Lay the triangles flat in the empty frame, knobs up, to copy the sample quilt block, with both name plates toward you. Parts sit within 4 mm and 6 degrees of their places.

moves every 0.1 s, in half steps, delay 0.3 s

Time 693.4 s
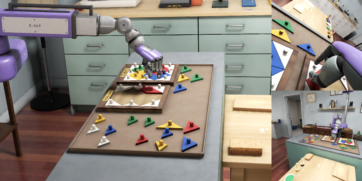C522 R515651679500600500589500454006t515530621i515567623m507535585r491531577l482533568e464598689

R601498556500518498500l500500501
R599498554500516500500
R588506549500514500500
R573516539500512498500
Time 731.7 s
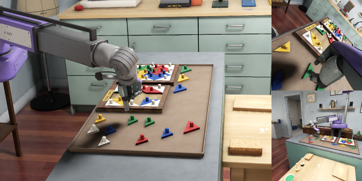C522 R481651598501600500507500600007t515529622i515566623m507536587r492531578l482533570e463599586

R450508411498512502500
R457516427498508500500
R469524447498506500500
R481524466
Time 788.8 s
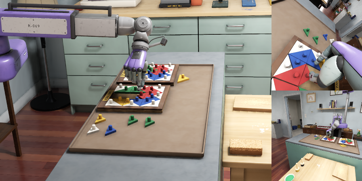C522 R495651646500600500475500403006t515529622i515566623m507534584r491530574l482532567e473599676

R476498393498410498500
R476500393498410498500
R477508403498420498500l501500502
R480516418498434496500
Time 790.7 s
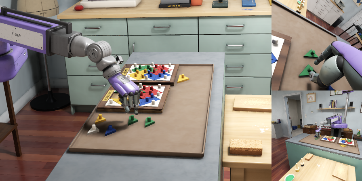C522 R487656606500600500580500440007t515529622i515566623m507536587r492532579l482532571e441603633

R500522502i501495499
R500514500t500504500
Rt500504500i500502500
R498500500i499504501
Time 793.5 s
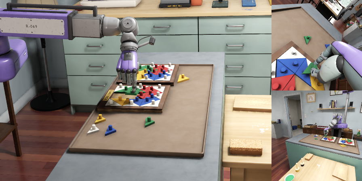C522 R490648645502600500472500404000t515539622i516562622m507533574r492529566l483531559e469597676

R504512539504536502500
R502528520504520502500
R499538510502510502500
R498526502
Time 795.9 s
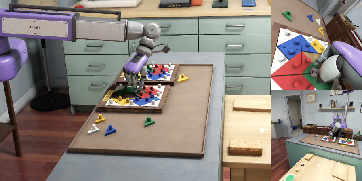C522 R493658659500600500430500429000t516539622i516562622m507533573r492529566l483531559e485605683

R498498498t501504499i500497500r500500499l501500500
R498496498t500501500i500501500r501500500l501500500
Rt500499500r499500500l500500501
R498498500i500501500r499500500l500500501
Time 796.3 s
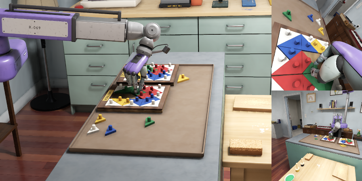C522 R493658659500600500430500429000t516539622i516562622m507533573r492529566l483531559e485605683

Rt500499499i500501500r499500500
Rt500499499
R498496498t500495500i499505501m500500501
R498490498t500492500m500501507r500500504l500500502
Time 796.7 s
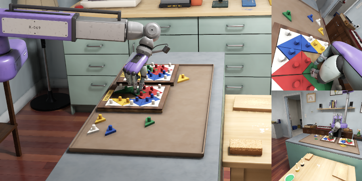C522 R493658659500600500430500429000t516538622i516563622m507533573r492529566l482531559e485605683

R498476498m500502506r500500506l500500506
R496464496i500501500m500502510r500500506
R490466479500494500500i500498500r500500505l500501508
R482476456500484500500m500501506r500501503l500501506
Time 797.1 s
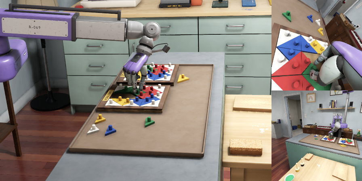C522 R493656659500600500430500429005t516531622i515568623m507534578r492529570l482531561e485603683

R473488427500472500500t499499500m500501503r500501503
R463494402500464500500m500501503r500501502
R457498387500458500500r500501502l500501502
R454498377500454498500
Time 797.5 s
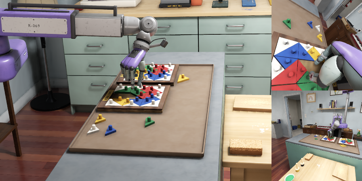C522 R490651650500600500438500421007t515530622i515566623m507535585r492530576l482532568e479599676

R452500373498452498500
R452500375498454500500
R452498375498454500500
R452500375498454498500
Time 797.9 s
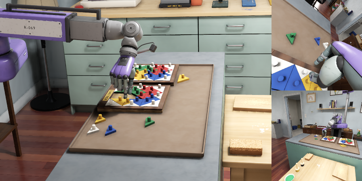C522 R482651625500600501466501406007t515529622i515566623m507536587r492531578l482533570e463598658

R456508389498458498500
R463516406496464498500
R474524433496476498500
R484526458498486500500
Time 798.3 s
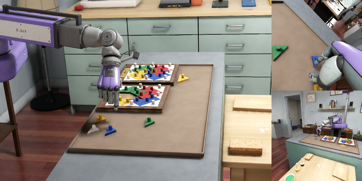C522 R472651600500600501498501400007t515529622i515566623m507536587r492531578l482533570e447599638

R492518479498492500500
hold
hold
hold
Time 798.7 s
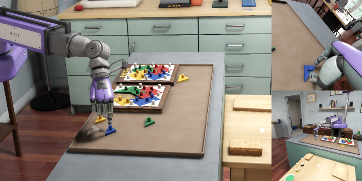C522 R469656589500600500512500401007t515529622i515566623m507536587r492531578l482533570e441603630

hold
hold
R500500502
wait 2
R500498500
hold
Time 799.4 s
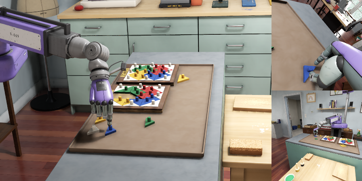C522 R469657589501600500512500401007t515529622i515566623m507536587r492531578l482533570e440603630

R500500500t500501501i500498500
R502512500t500504500i501495499
R502524500502500500500
R502522500t500505500
R500514500t500504500i499502500
Rt500504500i499504501
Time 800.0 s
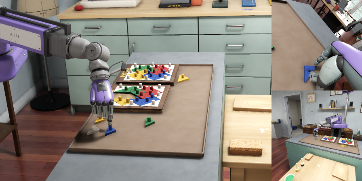C522 R469658589500600500512500401004t515531622i516563622m507536587r492531578l482533570e441605630

Rt500504500
Rt500504500
Rt500504500i500498500
R500500500t500504500i501496499
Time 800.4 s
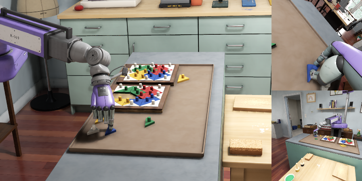C522 R469661589500600501512501401000t515536622i515564622m507536587r492531578l482533570e441607630

R500502500t500504500i501495499
Rt500501499i500502500
Rt501505498i500498500m500499498r500500499
Rt501508496i501495499m500498496r500499496l501499497
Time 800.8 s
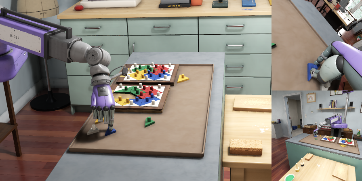C522 R469661589500600501512501401000t515538623i516563622m507536587r492531578l482533570e441607630

Ri501493499m500498496l502499496
R498496500m500498496r500499496
R498486500t500506498m500498496r500499496l502499496
R500474502t500507498i500494499m500498496r500499496l501499496
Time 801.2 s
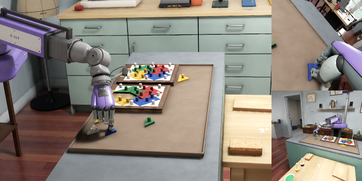C522 R470662589500600501512500401000t515540622i516563622m506536586r492531576l482532568e441607630

R501460506500496500500m500498496r500499496
R503450514498490500500t501508497m500498496r500499496l501500497
R509454535498474500500i501495499m500499496r500499496l501500497
R518464560500458500500m500499496r500499496
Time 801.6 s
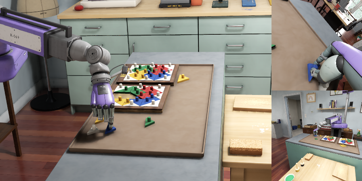C522 R470658590500600501512501401000t515539622i516562622m506534582r492529572l483531563e441603630

R528480589500438500500m500499496
R538492608500420500500t500507498i501494499m501499496r500500497
R551498613502412500500i501493499m501499496
R560498608502412498500
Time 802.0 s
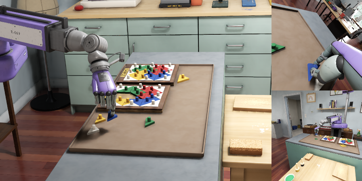C522 R472649599500600500535500406000t516540621i516563622m506534579r492528568l484531560e437597638

R558498610502414498500m500500496r499501498
R547498613502414498500
R530498607502424498500
R515500596502436498500
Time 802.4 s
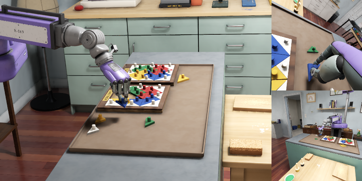C522 R483649623499600499583500445000t515539622i516562622m507533575r492528567l484531559e436597647

R503504575502452498500
R499512552504466498500
R497526528504480500500
R499536514
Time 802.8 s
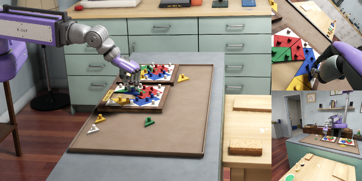C522 R488649644500600499600500493000t515539622i516562622m507533573r492529567l483531559e437597653

R500526504
R498510500
Rt501508497i500495499r500500497
hold
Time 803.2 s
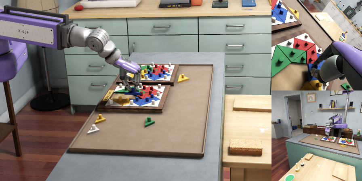C522 R488655650500600500600500505000t515539622i516562622m507533573r492529567l483531559e437601654

R500498500
R502500500500504498500
R502502500500510498500
R500506500
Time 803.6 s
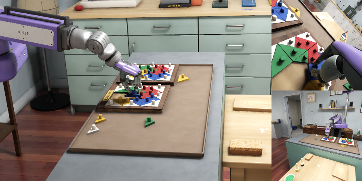C522 R488655650500600500600500505000t515539622i516562622m507533573r492529566l483531559e437602654

R500510500
R500510500
R500508498
R502506496
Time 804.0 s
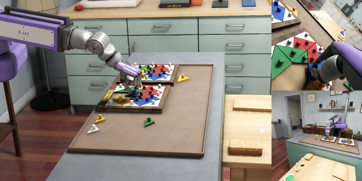C522 R488656650501600500600499501000t515540622i516562622m507533573r492529566l483531559e437603655

R507504495
R507502495
R502502498
hold
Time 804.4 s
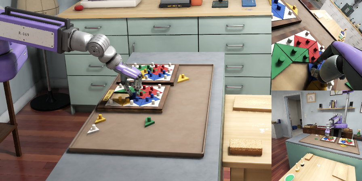C522 R489658650501600500600499501000t515540622i516562622m507533573r492529566l483531559e438604654

hold
hold
R500498500t501504499i500497500r500500499l500500501
R500496500t500501500i500501500r500500499l500500499
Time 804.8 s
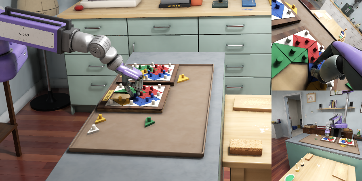C522 R490659649501600500600499501000t515540622i516562622m507533573r492529566l483531559e438605654

Rt500499500r500500501l501500500
Rr499500500l501500500
Rt500499500i500501500r499500500l500500501
Rt500499500r500500499
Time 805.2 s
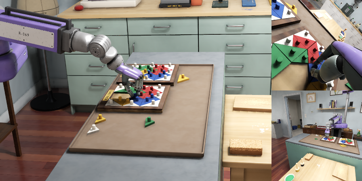C522 R490658649501600500600499501000t515539622i516563622m507533573r492529566l483531558e438604654

R498496498t500494500i499505501m500500501r501500500
R500492498t500492500m500501507r500500503l500501506
R500476500m500502506r500500505l500500505
R502464502500498502500t500496500i500501500m499502510r499502508l500500506
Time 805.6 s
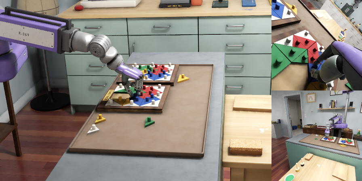C522 R490658649501600500600499501000t515536622i516565623m507533573r492529567l483530559e438604654

R515466515500488502500i500498500r499502506l500500505
R531476531500474500500m500501506r499502505l500500504
R553486553500456498500m500501503l500501502
R571496571500442500500m500501503r500501502l500501502
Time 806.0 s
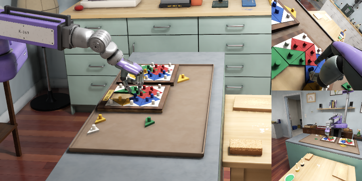C522 R491652651500600500600500504007t515530622i515568623m506535583r492530574l482530565e440599654

R586500585500432500500l500501502
R594500589502426500500l500501503
R594498591502424500500
R595498594502424498500l500501502
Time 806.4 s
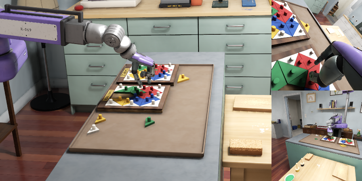C522 R505651665500600499590501543007t515530622i515566623m506536587r491531577l482531568e458598657

R597498596502422498500
R594500591502424500500
R583506580502432500500
R568516567502444498500
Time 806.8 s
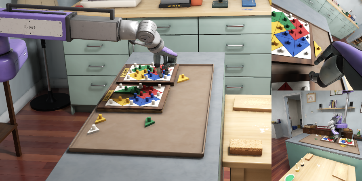C522 R525651685500600499554501584007t515530622i515566623m506536587r491532578l482532570e488599664

R548524549502460498500
R529524531502476500500
R513514513500488500500
hold
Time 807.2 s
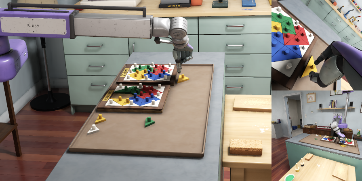C522 R540654700500600500515500599007t515530622i515566623m506536587r491532578l482532570e514602674

hold
R498498498
hold
hold
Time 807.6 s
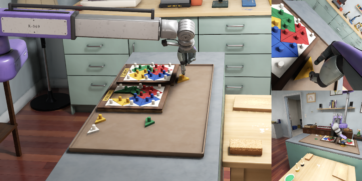C522 R542656702500600500510500600007t515530622i515566623m506536587r491532578l482532570e517604676

R498498498
hold
R496496498
hold
R498498498
hold
R498506500t500504500i500496500
R498518502t501506500i501495499
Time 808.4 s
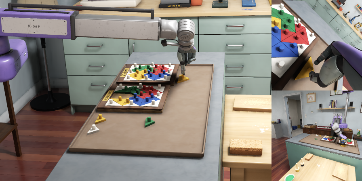C522 R542656702500600500510500600007t515530622i515566623m506536587r491532578l482532570e517604676

R498524502i501495499
R498518500t500505500i500497500
R498508500t500504500i500503501
Rt500505500i500503501
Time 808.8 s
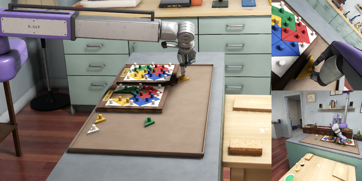C522 R542660702500600500510500600000t515534622i516561622m506536587r491532578l482532570e517607676

Rt500499500i500499500
Ri500496499
R498498498502500500500i500495499
R498500498
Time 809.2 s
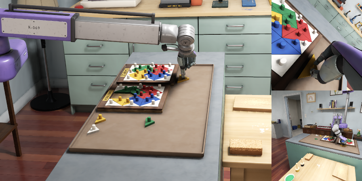C522 R542661702500600500510500600000t515538623i516564622m506536587r491532578l482532570e517608676

Rt500503498i500502500
Rt501509497i500498500m500499497r500499497l501500498
Ri501497499m500498496r500499496l501499496
Rt501506498i501495499m500498496r500499496l502499496
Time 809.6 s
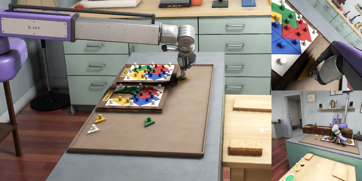C522 R542661702500600500510500600000t515535622i516560622m506536587r491532578l482532570e517608676

Rt500504499i501494499m500498496r500499496l502499496
R498492500m500498496r500499496l501499496
R498480500m500498496r500499496l501499496
R496466498500502500500t501507498i501493498m501499496r500499496l501500497
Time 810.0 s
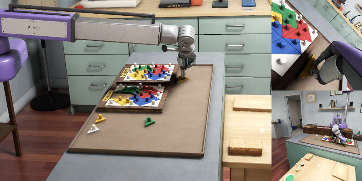C522 R542661702500600500510500600000t515538621i516561622m506534583r492531574l483531566e517608676

R491452493t501509498m501499496r500499496l501500497
R476450482500508500500i501493498m500499496r500499496
R457456468500516500500
R433468449500524500500m500499496r500500496l500501499
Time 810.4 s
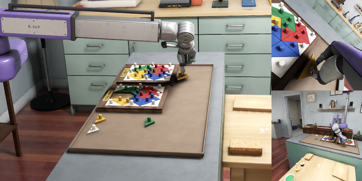C522 R541655702500600500511500599000t515538622i516560622m507533579r492529570l484530561e516603675

R410486431502532502500
R395496422504536502500
R393498419504538502500m500500498r500500497
R391498419504538504500
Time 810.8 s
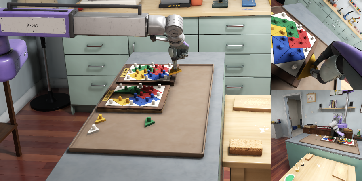C522 R528649691500600501527499596000t515538622i516560622m507532575r492529567l483531559e499597667

R393500419505538507500
R393500417507538509500
R393500417507538511500
R403498424507534511500
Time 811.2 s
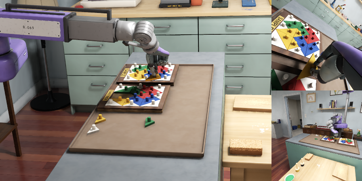C522 R506649674498600505553497585000t515538622i516560622m507532574r492529566l483531558e471598653

R414498433505530509500
R433502447503524508500
R453506463501516506500
R472516477500510504500
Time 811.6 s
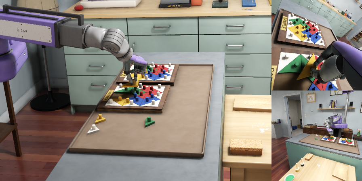C522 R485649658494599512573496568000t515538622i516560622m507532574r492529566l483531558e447598641

R485530489
R494528495
R498514498
hold
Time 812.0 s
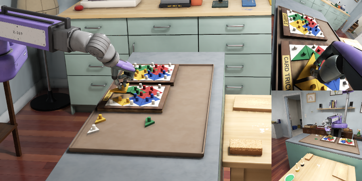C522 R478653653492599513579498561000t515538622i516560622m507532574r492529566l483531558e440601638

hold
hold
hold
hold
hold
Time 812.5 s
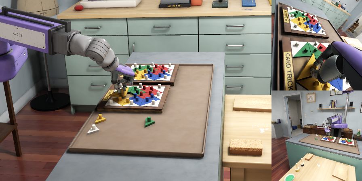C522 R478655652492599513579498561000t515538622i516560622m507532574r492529566l483531558e440603638

R500500502
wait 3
R500498498500506500500
R502500496498512500500
R500504496
R498508500
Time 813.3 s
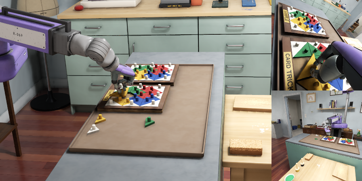C522 R478655653492599513579498561000t515538622i516560622m507532574r492529566l483531558e440603638

R500508500
R500506500
R500502496
R503500494
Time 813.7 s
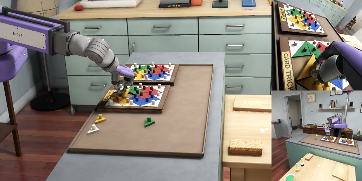C522 R478656652493599512582499557000t515538622i516560622m507532574r492529566l483531558e439604639

R500502498492500495500
R496504504485500490500
R493504507483500490500
R495504506485500492500t501506498i501494499
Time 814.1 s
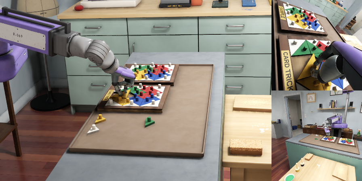C522 R479657651493599512582499557000t515538622i516560622m507532574r492529566l483531558e439604639

R498504504490496495500r499500499l501500502
R498504502496494498500m500501500r499500500
R498502500500496498500m500501501
hold
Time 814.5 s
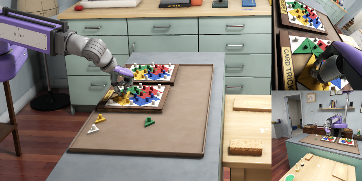C522 R478658652499600501582500557000t515538622i516561622m507532574r492529566l483531558e436604644

hold
R500498500t500505498i500496499
Rt500502500i500499500r500500499l500500501
Rt500499500i500501500r500500499l500500499
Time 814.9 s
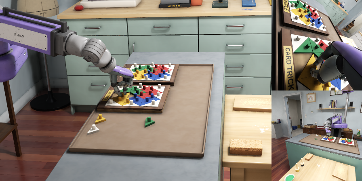C522 R478658652501600500580500559000t515538622i517561622m507533574r492529567l483531559e435604644

Rr500500499l501500500
Ri500501500r499500500l501500500
Rt500499500i500501500r500500501
R498496498t500497500i499503501r500500501
